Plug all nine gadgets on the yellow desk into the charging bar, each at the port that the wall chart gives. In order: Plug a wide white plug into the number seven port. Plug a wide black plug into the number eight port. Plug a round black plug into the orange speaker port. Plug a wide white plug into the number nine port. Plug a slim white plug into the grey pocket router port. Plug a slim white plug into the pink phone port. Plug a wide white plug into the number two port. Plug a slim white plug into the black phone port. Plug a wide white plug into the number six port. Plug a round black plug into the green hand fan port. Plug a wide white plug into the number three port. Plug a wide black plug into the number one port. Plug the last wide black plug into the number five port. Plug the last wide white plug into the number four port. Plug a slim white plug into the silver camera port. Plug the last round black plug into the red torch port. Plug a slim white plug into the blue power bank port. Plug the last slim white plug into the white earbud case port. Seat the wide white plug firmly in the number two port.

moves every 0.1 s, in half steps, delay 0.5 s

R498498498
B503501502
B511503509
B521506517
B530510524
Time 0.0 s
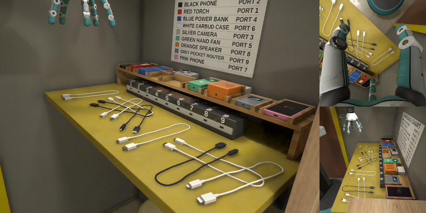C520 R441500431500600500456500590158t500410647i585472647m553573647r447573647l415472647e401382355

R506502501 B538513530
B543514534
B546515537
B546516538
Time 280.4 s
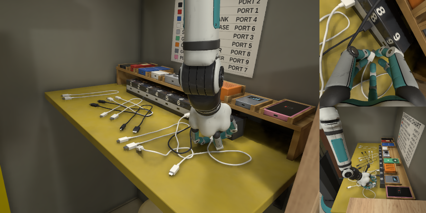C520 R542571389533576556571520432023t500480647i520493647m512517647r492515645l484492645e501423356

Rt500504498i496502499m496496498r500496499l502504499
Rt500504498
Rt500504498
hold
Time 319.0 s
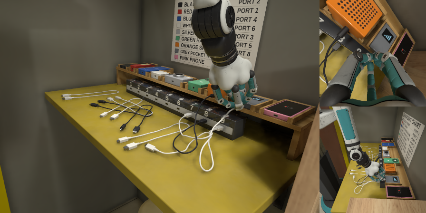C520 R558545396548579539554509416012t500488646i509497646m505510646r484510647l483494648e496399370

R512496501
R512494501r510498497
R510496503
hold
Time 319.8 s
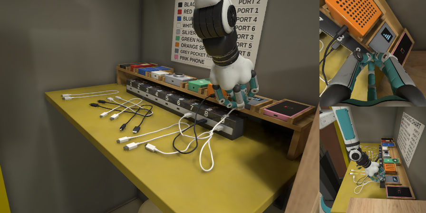C520 R558545395548578540554509416010t500488646i509497646m505510646r488510647l483494648e496399369

R510498503508500503500
R510498503513500508500
R510498501515500510500
R508498503515500508500
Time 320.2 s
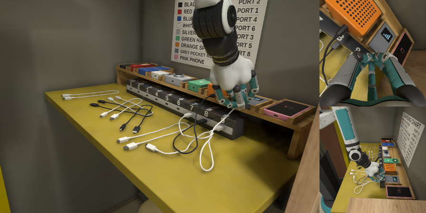C520 R558545395548578540554509416010t500488646i509497646m505510646r489510646l484494648e496399369

R507498505511500505500r505497498
R507498507
R509498511
R511498513
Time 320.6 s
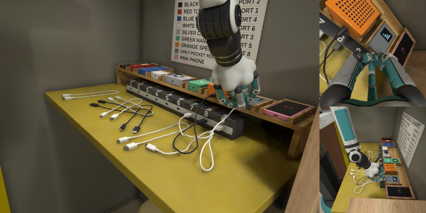C520 R559544395544578545553518417009t500488646i509497646m505510646r489511646l484495648e496400367

R511498511
R511498509
R511498509
hold
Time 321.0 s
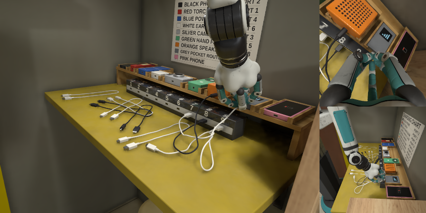C520 R559544395541577548552523418010t500488646i509497646m505510646r490511647l484496647e497401365

hold
hold
R504498504
R500498500
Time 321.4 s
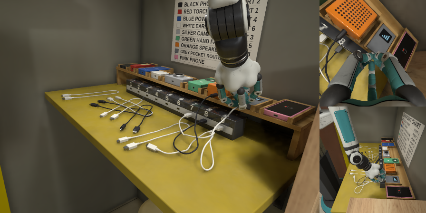C520 R559544395541578548552523418010t500488646i509497646m505510646r489511647l483494648e497401366

R498500498t500501499i500500499m501498499r505498498l506502497
Rt500499500i503499500m502500500r503500499l503502498
R498496500500500498500t500494500i508498501m505504501r499504500l498500499
R496496498t500497500i504498501m503502501r501502500l500501499
R493494493t500495500i506498501m504504500r498504500l497500499
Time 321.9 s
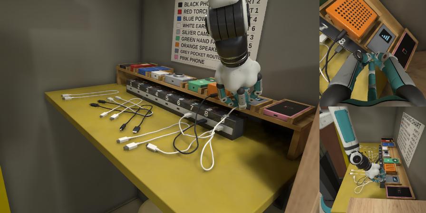C520 R559544395541577548552523418010t500488646i509497646m505510646r489511647l484494648e497401365

R487492490500500498500t500498500i502499500m502502500r499502500l498500500
R481484486498502498500t500495500i505498500m503505500r497504500l495499500
R476476483498504498500t500498500i502499500m501502500r499501500l498499500
R470466479498504498500t500495500i505498500m503504500r497504500l496498500
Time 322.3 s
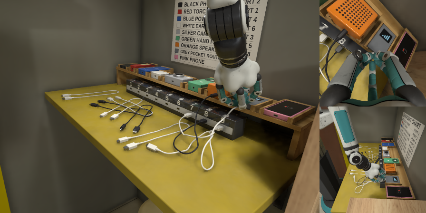C520 R559544395542577548553523418014t500485646i514496646m508512646r491512646l485495647e496400365

R468462476496502498500t500495500i505498500m503504500r497504500l495498500
R474476483498496498500
R481498490500488498500i503499501l497499501
R479512492500478500500
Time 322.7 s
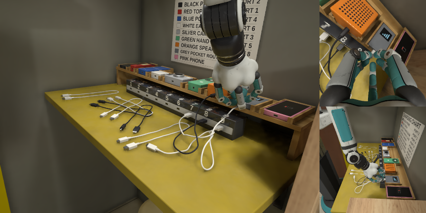C520 R556542393543577547552522417022t500481646i518494646m511515646r489516646l482494646e495396364

R471514489500470500500
R465516486500466500500
R465518486500464500500
R465516488500464500500
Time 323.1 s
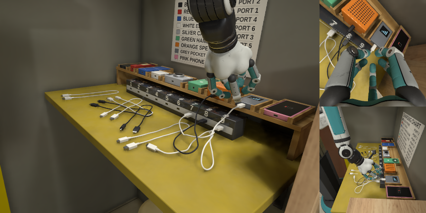C520 R551536389544577547553520418032t500476646i522493646m514519646r486519646l477492646e492391361

R465512488500464502500
R465506488500464502500
R465502486500464500500
R463500488500464500500
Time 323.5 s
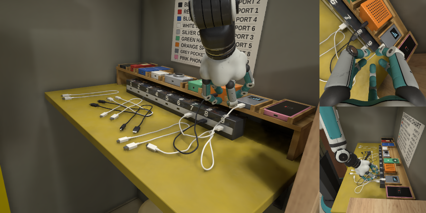C520 R544540386532577555571519432033t500475646i524492647m514520646r486520646l476492647e493395355

R465500488500464500500
R465500488500464500500
R465498490500464502500
R465498488500464502500
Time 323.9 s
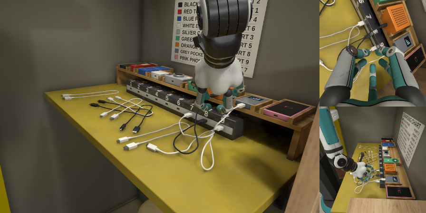C520 R537542384516577562587520454033t500475646i524492647m514520646r486520646l476492647e494398351

R465500488500464500500
R465500490500464500500
R465498490500464500500
R465498490500464500500
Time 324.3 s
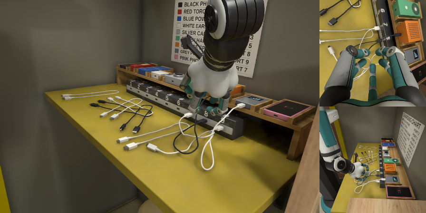C520 R529543381498577564596519479033t500475646i524492647m514520646r486520646l476492647e494400349

R465500490500464500500
R465510490498464500500
R465522490498464502500
R465540490500466502500
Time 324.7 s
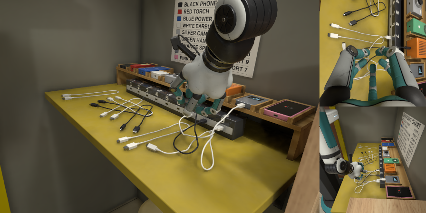C520 R521543379481577561598520507033t500475646i524492647m514520646r486520646l476492647e495401349

R467556490500466500500
R467562492500468500500
R469560492500470500500
R475546493500476500500
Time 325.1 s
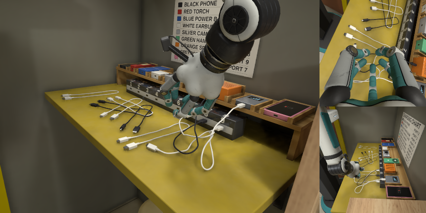C520 R513545376465577553592520533033t500475646i524492647m514520646r486520646l476492647e496404351

R482528496498484500500
R492512499498492498500
R496502500
hold
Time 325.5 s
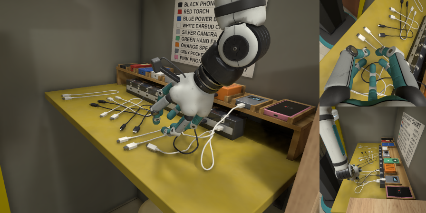C520 R506557374452576543581520555033t500475646i524492647m514520646r486520646l476492647e500416353

hold
R496504504500500500500
R493508505
R491514507500498500500
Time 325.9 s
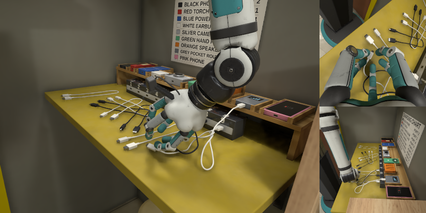C520 R503563373448577537575520563033t500475646i524492647m514520646r486520646l476492647e501419354

R491518507500496500500
R493520505
R496518504
R498510502
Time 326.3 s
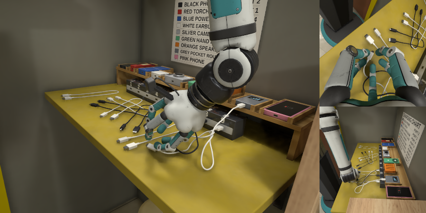C520 R503564373448577537575520563033t500475646i524492647m514520646r486520646l476492647e501420354

R498506500t500501501i498501500m499499501r500499501l502501500
R505512494t500504500i494502499m497496500r502496500l506502499
R509516491t500508500i491503500m495494500r504494500l508503500
R507514495t500510500m494492500r503492501l505504501
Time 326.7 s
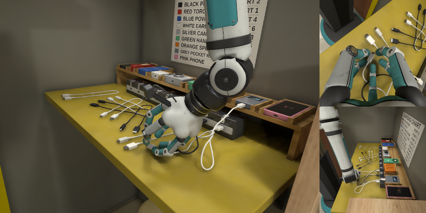C520 R502568374447577536573520565033t500475646i524492647m514520646r486520646l476492647e502424356

R502510498t500505500m497496500r498498502
R498508500t500505500i495502500m497495500r498497502l500503502
Rt500503498i495502497m497496497r497498500l500504500
R496506500t500507497i491503495m494492495r499494498l503505498
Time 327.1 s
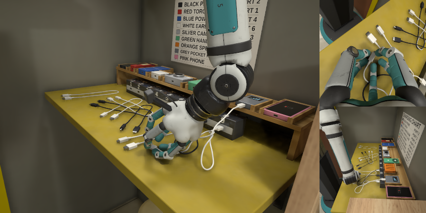C520 R503571374447577536573520565024t500479647i519494647m512517647r492515645l485492645e502427355

R496508500l503505498
Rt500506497i493502497m494494496r499495498l503505498
Rt500506497m494493496r500494498l504505498
Rt500507497i492503496m493493495l504505497
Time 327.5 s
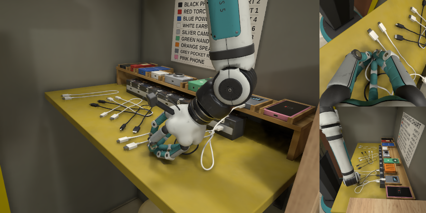C520 R504572373447577536573520565012t500485647i513496647m510512647r497511645l491493645e502428355

hold
hold
Rr500493497l504505497
hold
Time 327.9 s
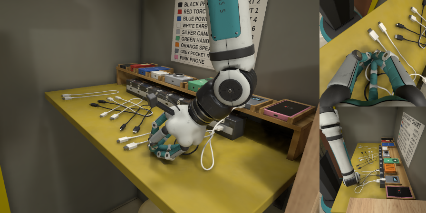C520 R504572373447577536573520565010t500486646i511496645m509510646r497511644l492494644e502428355

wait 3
R496502500
R496498500
R496490500
R496484500r501493497
R496482500t500503498i495501497m495494496r501495498l503505498
R498482500t500502499i496501498m496495497r500496499l502505499
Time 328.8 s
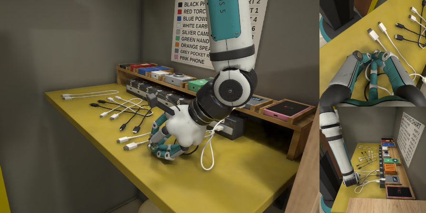C520 R504572373447576537573520565008t500489646i511496646m509510646r497510644l492494644e502428355

R498480500t500501499i498500499m497497498r500497499l500504500
R496480502t500501499r500497499
R496486502i497501499m498496498r501496498l503504498
Rt500503498i496501498r502495497l504504497
